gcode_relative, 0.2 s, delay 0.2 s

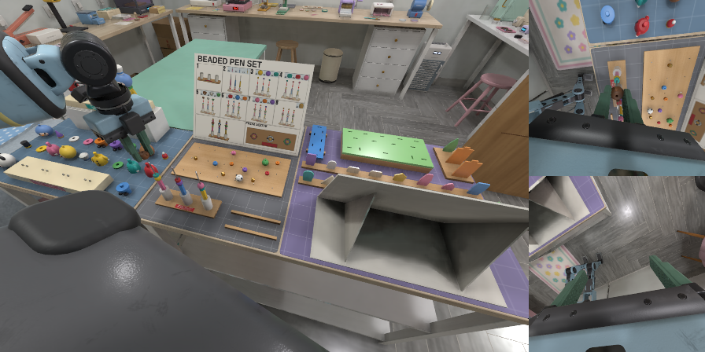R 390 -467 352, 0 0 -100, 0 -100 0, 110. L 364 481 178, -1 0 -100, 100 -6 -1, 20. Base. Head 30 48. Camera 184 39 514, 58 33 -74, 50 -87 0

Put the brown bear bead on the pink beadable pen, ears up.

T2 G91 G1 X-0.8 Y-1.7 Z-5.1 A0.0 B0.0 C-0.5 S17.6
